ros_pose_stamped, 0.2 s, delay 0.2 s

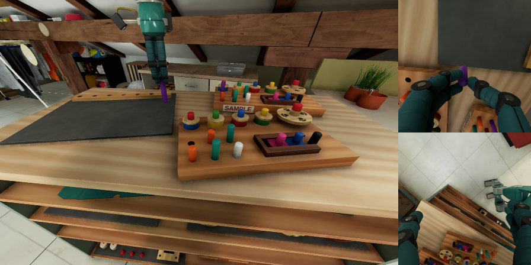R 360 -295 335, 0 0 -100, -98 21 0, 126, tips 0 -75 146, 12 74 147, -12 74 147. L 370 418 143, 0 1 -100, 58 82 1, 5, tips 0 12 146, 12 -11 147, -12 -10 146. Base. Head 46 36. Camera 169 63 238, 56 58 -59, 72 -70 0
right_pose: {position: {x: 0.3598, y: -0.2946, z: 0.3351}, orientation: {x: -0.630, y: 0.776, z: 0.002, w: 0.001}}
right_gripper: {position: 0.1261}
right_thumb: {thumb_x: 0.0000, thumb_y: -0.0749, thumb_z: 0.1456}
right_index: {index_x: 0.0115, index_y: 0.0736, index_z: 0.1467}
right_middle: {middle_x: -0.0115, middle_y: 0.0736, middle_z: 0.1467}
left_pose: {position: {x: 0.3697, y: 0.4180, z: 0.1428}, orientation: {x: -0.303, y: -0.953, z: -0.003, w: 0.000}}
left_gripper: {position: 0.0051}
left_thumb: {thumb_x: 0.0000, thumb_y: 0.0120, thumb_z: 0.1455}
left_index: {index_x: 0.0115, index_y: -0.0107, index_z: 0.1467}
left_middle: {middle_x: -0.0115, middle_y: -0.0098, middle_z: 0.1461}
base: {forward: 0.0000, left: 0.0000, turn_left: 0.000}
head: {pan: 0.800, tilt: 0.627}

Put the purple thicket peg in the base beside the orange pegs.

right_pose: {position: {x: 0.3602, y: -0.2943, z: 0.3350}, orientation: {x: -0.630, y: 0.776, z: 0.002, w: 0.002}}
left_pose: {position: {x: 0.3432, y: 0.3221, z: 0.1419}, orientation: {x: -0.289, y: -0.957, z: 0.003, w: 0.000}}
left_gripper: {position: 0.0000}
left_thumb: {thumb_x: 0.0000, thumb_y: 0.0060, thumb_z: 0.1426}
left_index: {index_x: 0.0115, index_y: -0.0036, index_z: 0.1436}
left_middle: {middle_x: -0.0115, middle_y: -0.0058, middle_z: 0.1451}
base: {forward: -0.0001, left: 0.0000, turn_left: 0.000}
head: {pan: 0.798, tilt: 0.626}
